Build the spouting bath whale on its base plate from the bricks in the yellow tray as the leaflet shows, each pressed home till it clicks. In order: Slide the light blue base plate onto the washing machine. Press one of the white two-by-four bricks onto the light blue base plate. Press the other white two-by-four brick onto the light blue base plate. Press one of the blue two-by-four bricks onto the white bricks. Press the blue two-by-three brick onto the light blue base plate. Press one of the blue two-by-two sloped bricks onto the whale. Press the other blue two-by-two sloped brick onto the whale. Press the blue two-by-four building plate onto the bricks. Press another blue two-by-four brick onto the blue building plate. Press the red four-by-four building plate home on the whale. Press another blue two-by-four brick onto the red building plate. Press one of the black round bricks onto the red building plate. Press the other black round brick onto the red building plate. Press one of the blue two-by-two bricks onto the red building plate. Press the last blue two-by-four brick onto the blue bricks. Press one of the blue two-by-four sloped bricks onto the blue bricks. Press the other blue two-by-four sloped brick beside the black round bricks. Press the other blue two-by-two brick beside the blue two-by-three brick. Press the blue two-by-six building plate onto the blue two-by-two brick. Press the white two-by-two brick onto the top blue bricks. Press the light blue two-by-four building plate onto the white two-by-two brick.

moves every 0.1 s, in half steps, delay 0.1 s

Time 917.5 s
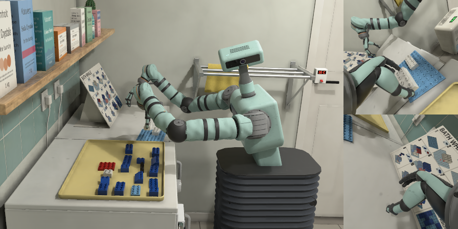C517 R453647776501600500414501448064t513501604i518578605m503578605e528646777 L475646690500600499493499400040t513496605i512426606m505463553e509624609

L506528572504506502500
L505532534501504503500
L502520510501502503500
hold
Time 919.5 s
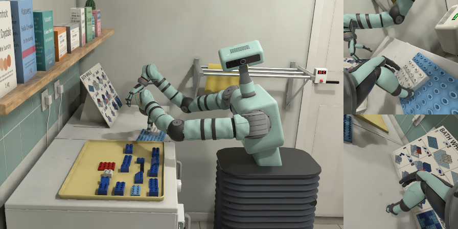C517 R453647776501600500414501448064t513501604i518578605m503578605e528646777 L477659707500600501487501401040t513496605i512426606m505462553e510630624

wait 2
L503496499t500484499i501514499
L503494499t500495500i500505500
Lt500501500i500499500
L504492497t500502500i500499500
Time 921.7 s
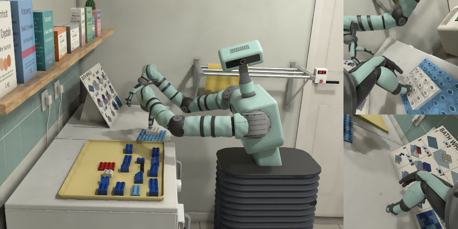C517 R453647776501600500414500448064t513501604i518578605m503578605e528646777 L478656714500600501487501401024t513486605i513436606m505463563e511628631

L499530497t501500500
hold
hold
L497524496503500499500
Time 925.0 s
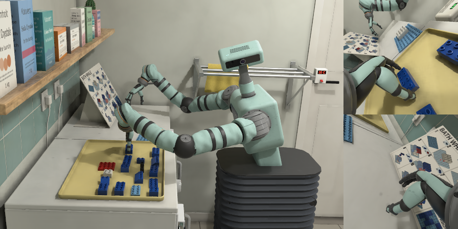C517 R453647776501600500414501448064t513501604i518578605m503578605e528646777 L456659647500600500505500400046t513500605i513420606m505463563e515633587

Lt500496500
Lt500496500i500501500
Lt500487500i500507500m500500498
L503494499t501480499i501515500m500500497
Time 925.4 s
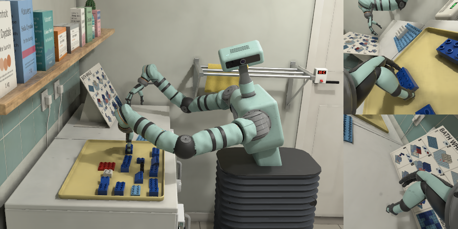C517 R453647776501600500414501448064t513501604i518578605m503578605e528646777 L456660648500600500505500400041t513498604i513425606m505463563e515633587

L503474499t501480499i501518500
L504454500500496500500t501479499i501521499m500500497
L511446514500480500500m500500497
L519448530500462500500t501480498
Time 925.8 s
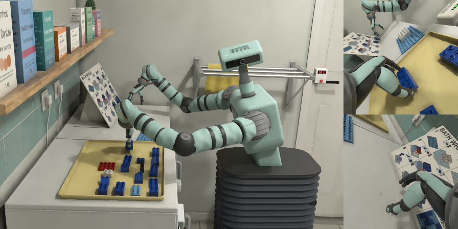C517 R453647776501600500414501448064t513501604i518578605m503578605e528646777 L457653648500600500508500400036t513493605i513427606m505463559e515630587

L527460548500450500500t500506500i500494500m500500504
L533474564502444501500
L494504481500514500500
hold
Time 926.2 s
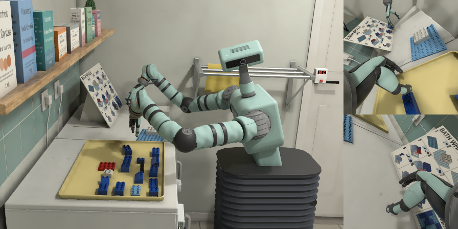C517 R453647776501600500414501448064t513501604i518578605m503578605e528646777 L461647658500600499541499409024t513486605i513434606m505463561e515625585

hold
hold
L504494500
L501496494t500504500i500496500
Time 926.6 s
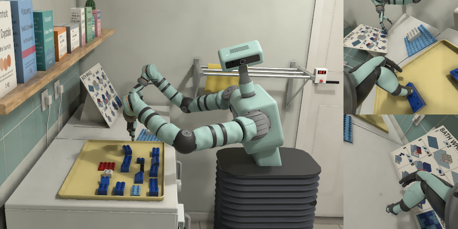C517 R453647776501600500414501448064t513501604i518578605m503578605e528646777 L459649652501600499524499403032t513491605i513430606m505463562e515627585

L490502475502498501500t500510500i500491500
L483510462502496501500t500510500i500491500
L484522465502494501500
L490526475
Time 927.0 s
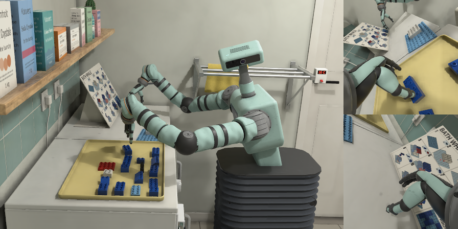C517 R453647776501600500414501448064t513501604i518578605m503578605e528646777 L456650647500600500526500404045t513500605i513422606m505463562e516627583

L497514487500498500500
hold
hold
L501510498
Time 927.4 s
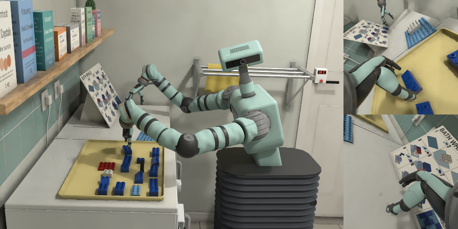C517 R453647776501600500414501448064t513501604i518578605m503578605e528646777 L455654645500600500528500404047t513502605i513421606m505463562e517630582

L500522500
L500524500
L503520499
L503512499
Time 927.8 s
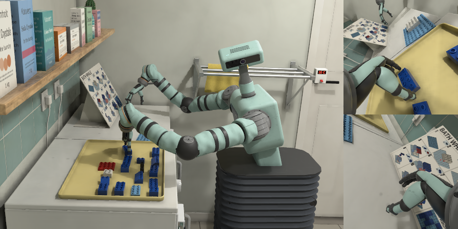C517 R453647776501600500414501448064t513501604i518578605m503578605e528646777 L454658645500600500528500404047t513502605i513421606m505463562e517632582

L503504499t500498500i500501500
Lt500492500i500507500
Lt500499500i499500500
Lt500493500i500506500m500500499
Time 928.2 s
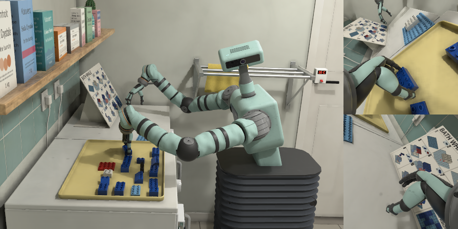C517 R453647776501600500414501448064t513501604i518578605m503578605e528646777 L454660645500600500528500404042t513498605i513424606m505463562e517633582

Lt500487500i501513500m500500497
Lt501480499i502520499
Lm500500497
Lt501480499i501519499m500500497
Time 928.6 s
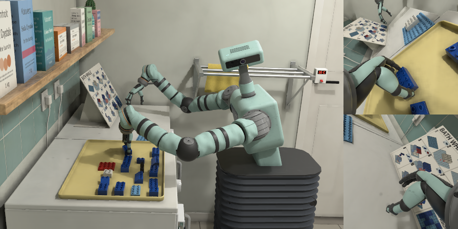C517 R453647776501600500414501448064t513501604i518578605m503578605e528646777 L454660645500600500528500404039t513496605i513425606m505463560e517633582

hold
Lm500500497
L503492499
L503474499
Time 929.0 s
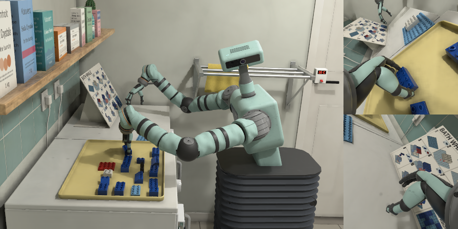C517 R453647776501600500414501448064t513501604i518578605m503578605e528646777 L454660645500600500528500404039t513496605i513426606m505463556e517633582

L505454503499496502500m500500498
L514444521499478502500
L526444542500460500500
L538456566502450501500t502480499m500499498
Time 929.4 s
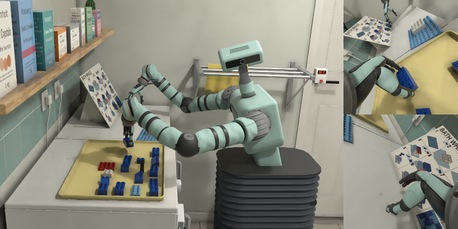C517 R453647776501600500414501448064t513501604i518578605m503578605e528646777 L456650648499600499539500408039t513496605i513426606m505463554e517629581

L546472586502444501500
L550484595501442498500
L552490601503442499500e474470561
L554496601502442501500e473470579
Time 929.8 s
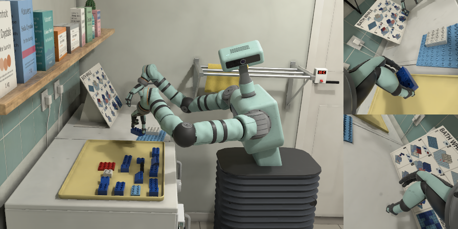C517 R453647776501600500414501448064t513501604i518578605m503578605e528646777 L466646667500600499574500432040t513496605i513426606m505462552e515620585

L553502599502444501500
L550508591502444501500
L543516578503444499500
L527524552503458499500
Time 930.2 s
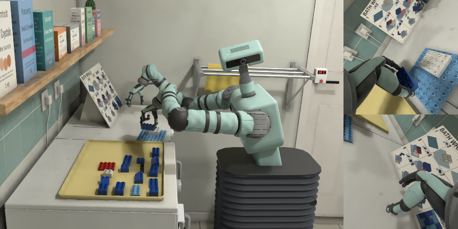C517 R453647776501600500414501448064t513501604i518578605m503578605e528646777 L476648689499600500595500470040t513496605i513426606m505462552e509612605

L515530523500472500500
L508518506500486500500
hold
hold
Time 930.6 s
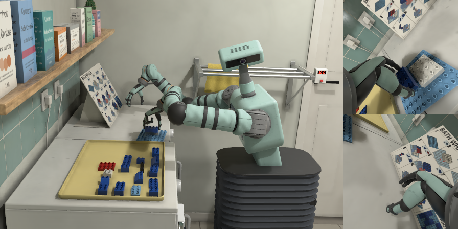C517 R453647776501600500414501448064t513501604i518578605m503578605e528646777 L479653694500600500599500488040t513496605i513426606m505462552e509610616

hold
L501516498
L499534497500502500500
L500524500
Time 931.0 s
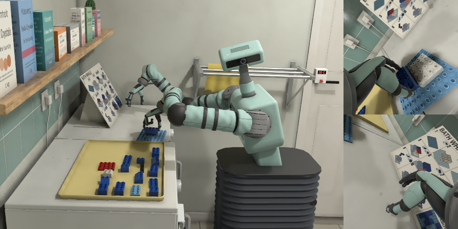C517 R453647776501600500414501448064t513501604i518578605m503578605e528646777 L479656694500600500599500487040t513496605i513426606m505462552e509611616

L503508504502502501500
L504502505
L506502501
L505502498
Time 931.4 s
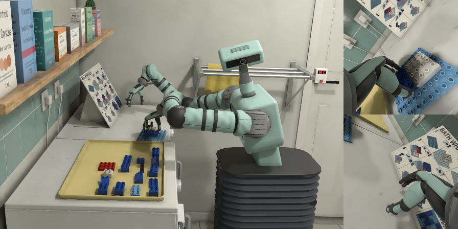C517 R453647776501600500414501448064t513501604i518578605m503578605e528646777 L479658695500600500599501486040t513496605i513426606m505462552e509614617

L505500498
hold
L500498500
L496500500
L494500499
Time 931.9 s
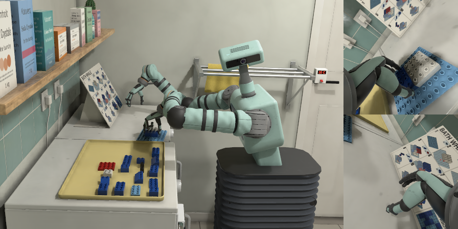C517 R453647776501600500414501448064t513501604i518578605m503578605e528646777 L479659695500600500599501486040t513496605i513425606m505462552e509614617

hold
hold
hold
L501496498t500490500i500510500
Lt499500500i500501500
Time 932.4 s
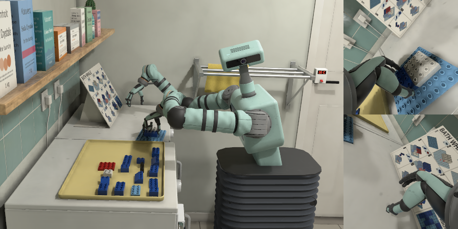C517 R453647776501600500414501448064t513501604i518578605m503578605e528646777 L478659696500600500599500486040t514496605i513425606m505462552e509614617

L501496498500500500500t500501500i500499500
L502492496t500501500i500498500
L504476497
L501464498t499498500i500502500m500502510
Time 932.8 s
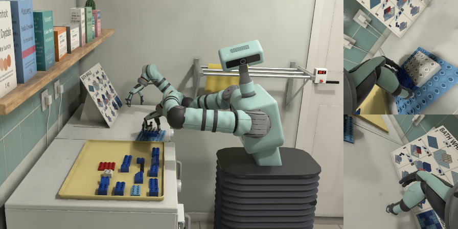C517 R453647776501600500414501448064t513501604i518578605m503578605e528646777 L478658695500600500599500486043t513498605i513423606m505462552e509614617

L491474500t500490500i501510500m500502508
L481488502t500483500i501517500m500501504
L477496502t500501500i500499500m500499503
L477498502t499501500i499499500
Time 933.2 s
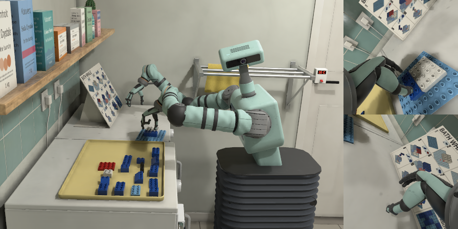C517 R453647776501600500414501448064t513501604i518578605m503578605e528646777 L475654696500600500599500486026t513488605i513435606m505464559e509612618

L487498500t499500499i499501499m500500503
Lt500497499i500502499
Li500504500
Lt500497500i500503500
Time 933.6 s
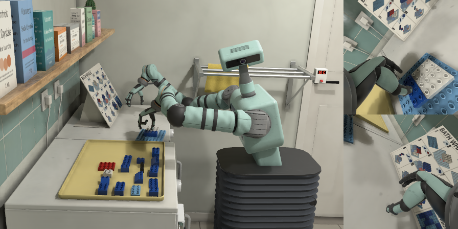C517 R453647776501600500414501448064t513501604i518578605m503578605e528646777 L472654696500600500599500486027t513488604i513434605m505464562e509612619

Lt500498500i500502500
Lt500495500i500505500
L501500498t500488498i501512498m500500498
L501504498t500499500i500499500m500499500
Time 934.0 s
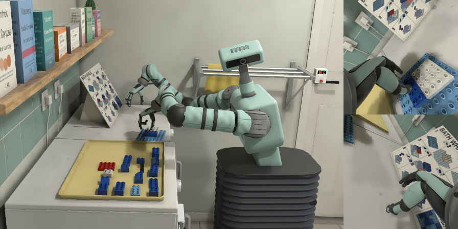C517 R453647776501600500414501448064t513501604i518578605m503578605e528646777 L472654696500600500599500486022t513485604i513438605m505464562e509612619

L504510497i500496500m500500501
L504516497m500500501
L502520496
L502524496
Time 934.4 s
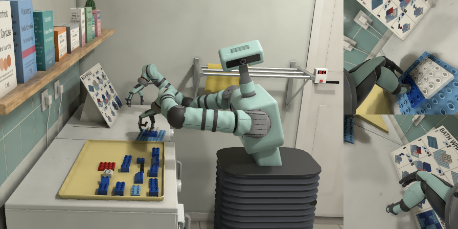C517 R453647776501600500414501448064t513501604i518578605m503578605e528646777 L472656696500600500599500486021t513484604i513436605m505463563e509614618

L501528498t500503501
L500524500
Lt500505501
Lt500505502
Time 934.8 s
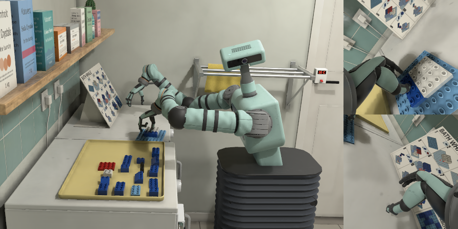C517 R454647776501600500414500448064t513501604i518578605m503578605e528646776 L472657696501600501599499486020t512482603i513436605m505463562e509615619

Lt501506502
L501520498t501506502
L502508496
L500492496t501507502
L501472489
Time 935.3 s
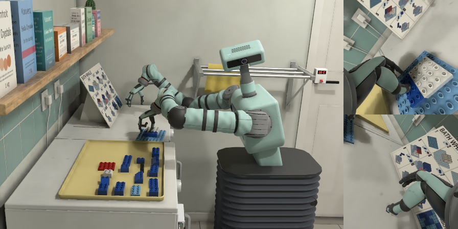C517 R453648776501600500414501448064t513501604i518578605m503578605e528646776 L472657696502600500599499486021t513483604i513436605m505463562e509615619

L499454475500498504500
L492456436501496503500t500499499
L485468398500496500500t500496499
L477480378500496500500
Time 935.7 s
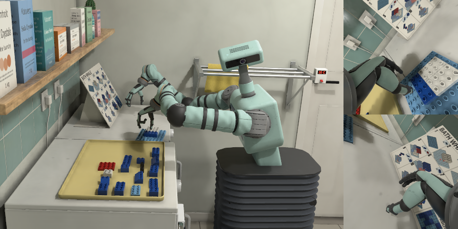C517 R453647776501600500414500448064t513501604i518578605m503578605e528646777 L471650689500600500599500487027t513489606i513436605m505463562e509611612

L474488375500496500500
L474490375498496499500
L476490375498496499500
L476492375498496499500
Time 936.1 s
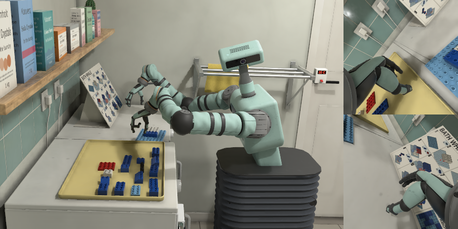C517 R453647776501600500414501448064t513501604i518578605m503578605e528646777 L465647663499600501600501490024t513486605i513436605m505463562e513611589

L476496375500496500500
L476496375501494498500
L476496375
L475498377498496499500
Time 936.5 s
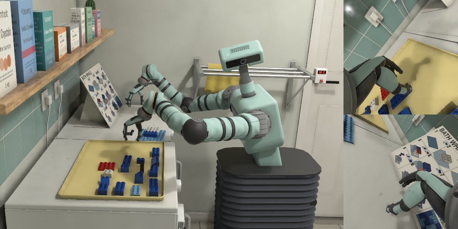C517 R453647776501600500414501448064t513501604i518578605m503578605e528646777 L459647635500600501600500494024t513486605i513436605m505463562e523612570

L475500377497496501500
L476500375499496502500
L477500378500496500500
L477500378500496500500
